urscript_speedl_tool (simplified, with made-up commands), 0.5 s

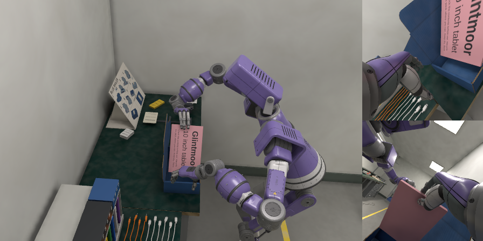R 70 1013 1367, 14 53 -84, 11 -85 -51, 3, tips 17 40 122, 21 60 126, 1 56 125, -12 55 121. L 62 1130 1091, -16 98 8, 87 18 -45, 80, tips 15 1 125, 21 -95 126, 4 -94 125, -12 -95 122. Base. Camera 2065, 2 58 82, 100 -4 0

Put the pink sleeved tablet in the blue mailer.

right: speedl(in_tool([-0.031, -0.081, 0.115, 0.01, 0.02, -0.03]), a=5)
right: rq_move(255)
right: set_thumb([0.000, 0.000, 0.000])
right: set_index([0.000, 0.000, 0.000])
right: set_middle([0.000, 0.000, 0.000])
right: set_ring([0.000, 0.000, 0.000])
left: speedl(in_tool([0.007, -0.001, 0.000, 0.00, 0.00, 0.00]), a=5)
left: rq_move(0)
left: set_thumb([0.000, 0.012, -0.003])
left: set_index([0.000, -0.013, -0.004])
left: set_middle([0.000, -0.013, 0.000])
left: set_ring([0.000, -0.011, -0.002])
set_base([0.000, 0.000, 0.000])
